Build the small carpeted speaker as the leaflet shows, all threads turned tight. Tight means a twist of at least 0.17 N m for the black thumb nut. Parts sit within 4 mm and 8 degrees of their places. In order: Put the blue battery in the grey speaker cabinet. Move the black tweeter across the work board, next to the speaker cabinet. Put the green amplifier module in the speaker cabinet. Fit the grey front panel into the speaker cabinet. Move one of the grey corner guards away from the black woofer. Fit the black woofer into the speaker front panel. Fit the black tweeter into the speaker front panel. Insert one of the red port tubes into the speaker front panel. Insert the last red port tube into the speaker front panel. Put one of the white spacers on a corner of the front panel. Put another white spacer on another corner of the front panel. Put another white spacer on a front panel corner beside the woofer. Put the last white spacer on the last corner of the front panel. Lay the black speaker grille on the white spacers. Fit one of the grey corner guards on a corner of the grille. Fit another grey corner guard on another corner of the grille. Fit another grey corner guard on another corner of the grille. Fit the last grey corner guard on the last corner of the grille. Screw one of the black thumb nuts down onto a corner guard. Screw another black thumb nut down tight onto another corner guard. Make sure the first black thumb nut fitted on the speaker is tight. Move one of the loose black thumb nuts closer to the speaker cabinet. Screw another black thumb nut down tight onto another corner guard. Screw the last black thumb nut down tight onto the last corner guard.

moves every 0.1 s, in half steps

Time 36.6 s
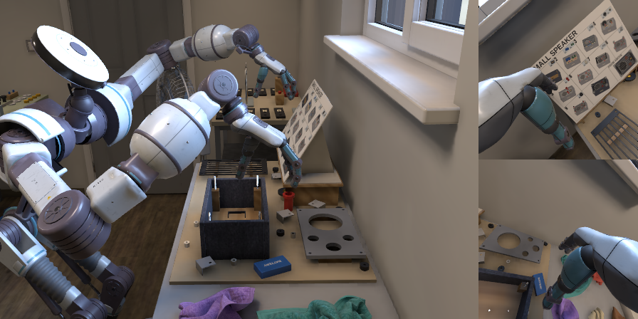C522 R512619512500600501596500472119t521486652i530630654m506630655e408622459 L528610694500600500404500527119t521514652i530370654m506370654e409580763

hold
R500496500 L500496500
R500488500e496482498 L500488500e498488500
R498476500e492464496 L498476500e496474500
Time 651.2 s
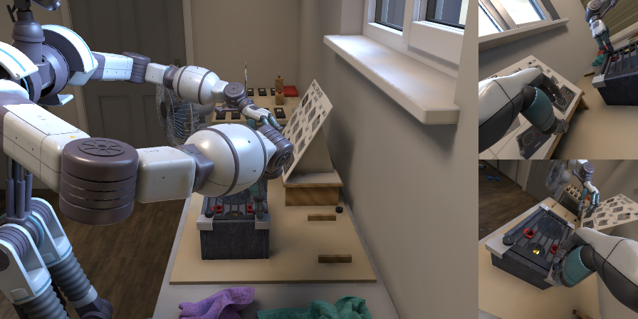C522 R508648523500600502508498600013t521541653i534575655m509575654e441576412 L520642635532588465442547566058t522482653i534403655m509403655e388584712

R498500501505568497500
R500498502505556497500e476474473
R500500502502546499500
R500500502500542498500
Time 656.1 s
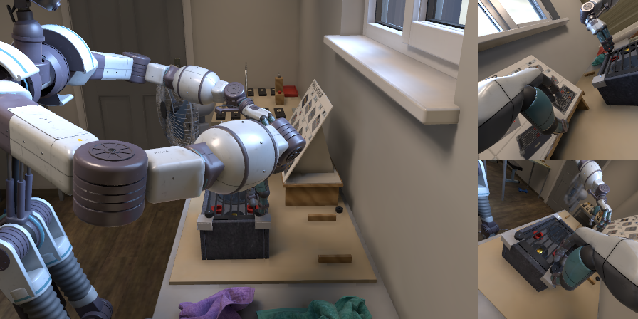C522 R508644523500600504465496593028t521534653i534582655m508582654e444579416 L520642635532588465442547566058t522482653i534403655m509403655e388584712

R503502503498388501500e574512601
R501504502498386501500e576496610
R501506502496384501500e571478612
R501512502494392500500
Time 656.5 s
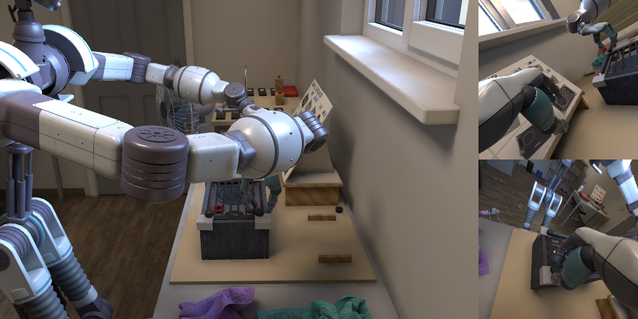C522 R508645524498600504407497537028t521534653i534582655m508582654e458579437 L521642635532588465442547566058t522482653i534403655m509403655e388584712

R501518502494408500500e544484587
R500520500494434500500e528486561
R500510498494464499500e517482533
R500504498496486499500e507486514
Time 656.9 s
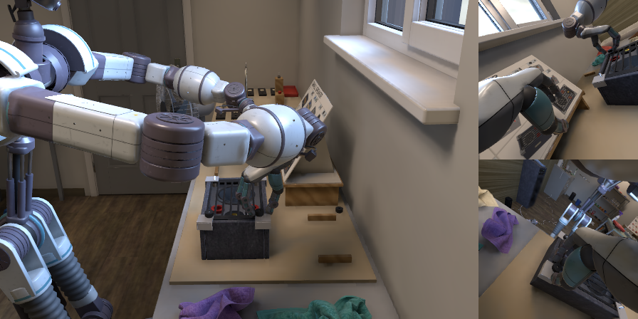C522 R508648524497600501400497498028t521534653i534582655m508582654e464576449 L521642636532588465442547566058t522482653i534403655m509403655e388584712

R499504498
hold
hold
hold
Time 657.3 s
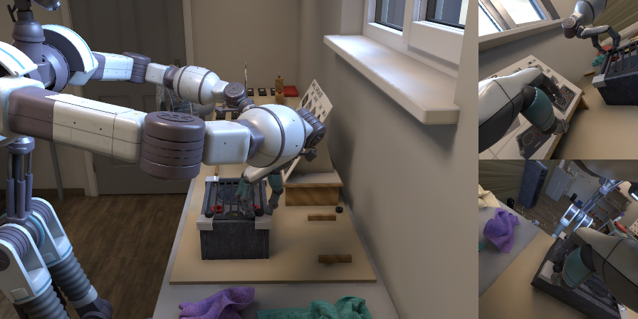C522 R508648524497600500400497497028t521534653i534582655m508582654e465576450 L521642635532588465442547566058t522482653i534403655m509403655e388584712

hold
hold
hold
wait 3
R500498500t501502500i500497500m501498500
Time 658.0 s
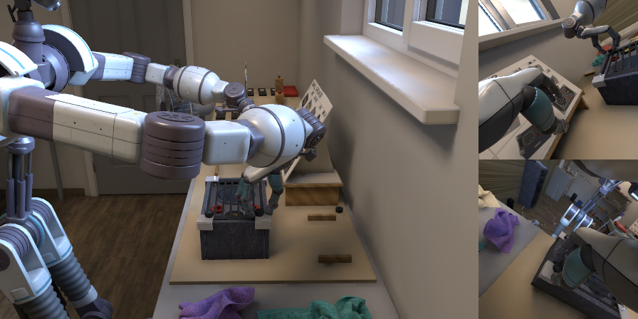C522 R508648524497600500400497497028t521534653i534582655m509582654e465576450 L521642635532588465442547566058t522482653i534403655m509403655e388584712

R500496500500502500500t501505500i500494500m501496500
Rm500495500
R500498500500504500500i500494499m500495500
R500500500500504500500t500503500i500494499m500495500
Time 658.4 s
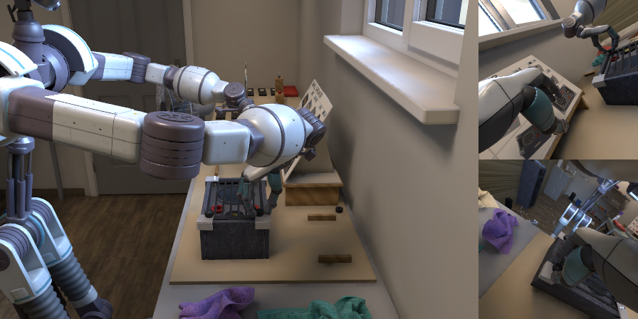C522 R508648524497600500400497499018t522538653i534576655m509577655e464575450 L521642635532588465442547566058t522482653i534403655m509403655e388584712

R500500500500510500500t500498500i500499500m500498500
R502498500500536500500t500505499i499497499m500498499
R502500499500566500500t501512497i498495498m499495497e476508449
R501500496502592499500t502517495i498491497m499493497
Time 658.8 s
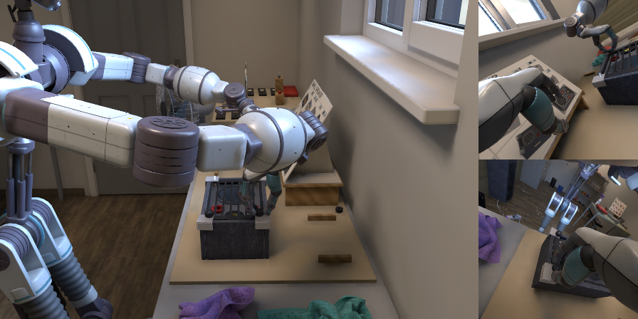C522 R508648524497600500405497532016t521540653i534576655m509576654e462577444 L521642636532588465442547566058t522482653i534403655m509403655e388584712

R499500496502608499500e447508400
R499500496502616499500i498489497m500493497
R499500498502616499500e428496391
R498500500504608499500
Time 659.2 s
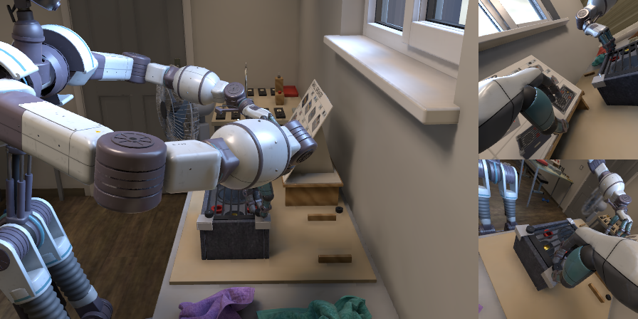C522 R508648524499600501459498591015t521540652i534576655m509575654e450577424 L520642635532588465442547566058t522482653i534403655m509403655e388584712

R498500500505600497500t502515496e433480413
R498500500505588497500
R498500500503578497500
R498500500502566499500e468468463
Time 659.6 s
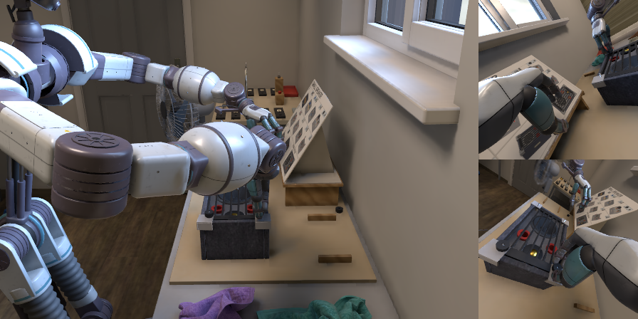C522 R508648524501600502519498598015t521540653i534576655m509575654e439572410 L520642635532588465442547566058t522482653i534403655m509403655e388584712

R498500501502556499500
R500500502502548499500
R498500500502542499500
R498500500500540498500
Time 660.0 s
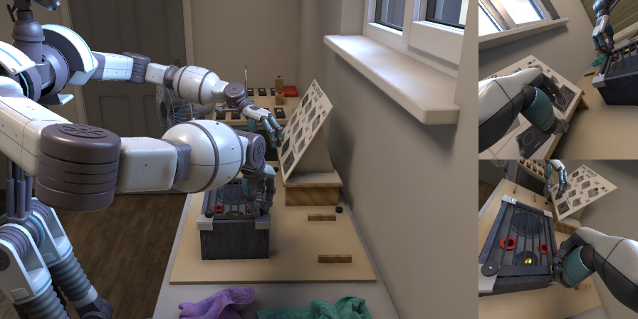C522 R508648523502600503551497586015t521540653i534575655m509575654e436568406 L521642635532588465442547566058t522482653i534403655m509403655e388584712

R500500502500538498500e495496495
R500500502500540498500
R498500501500542498500
R498500501500550500500
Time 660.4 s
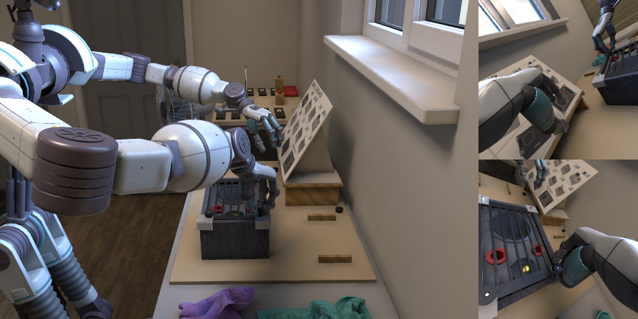C522 R508648524503600503575496566015t521540653i534575655m509575654e435569405 L521642635532588465442547566058t522482653i534403655m509403655e388584712

R499500504498558500500
R499500504499570498500e519530521
R499500504499582498500
R499500504498594500500e548536555
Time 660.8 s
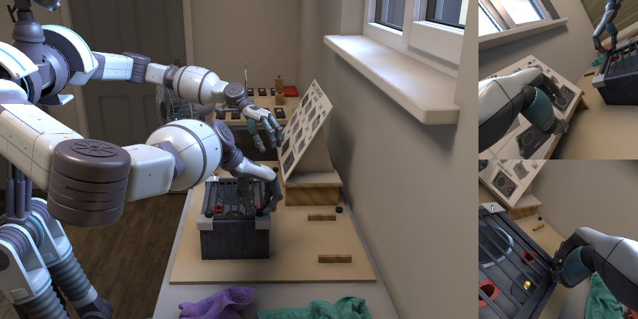C522 R507648524503600502598497519015t521540653i534575655m509575654e438575409 L520642635532588465442547566058t522482653i534403655m509403655e388584712

R499502506498604500500
R500502506498606500500e569538594
R500502506496598499500
R499502504496576499500
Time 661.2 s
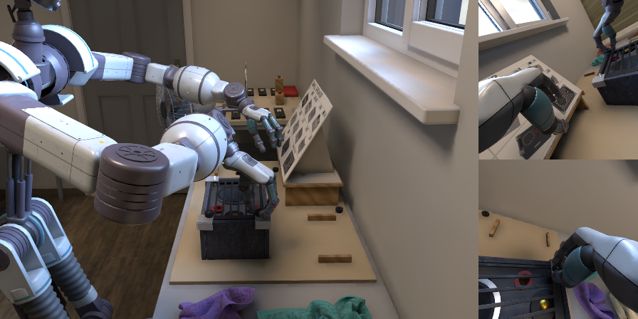C522 R507648524504600500586497449015t520540653i534575655m509575654e450584425 L520642635532588465442547566058t522482653i534403655m509403655e388584712

R499502504496544501500t504516495m499494498e529518550
R500502502496518501500
hold
R500502502
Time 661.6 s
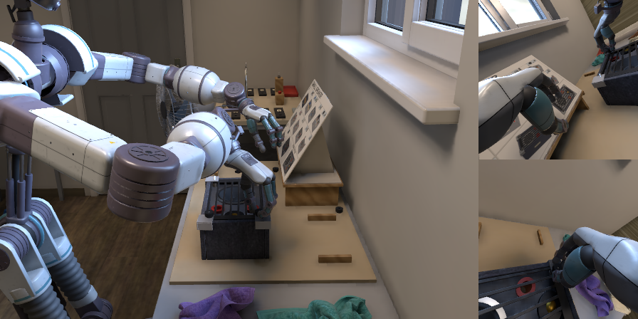C522 R507648524504600498578496438014t521540653i534575655m508575654e453586431 L520642635532588465442547566058t522482653i534403655m509403655e388584712

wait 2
Rt502510497i499494498m500496498
Rt500502500i500499500m500499500
R500502502500498500500t500499500i500501500m500501500
R500500502500496500500
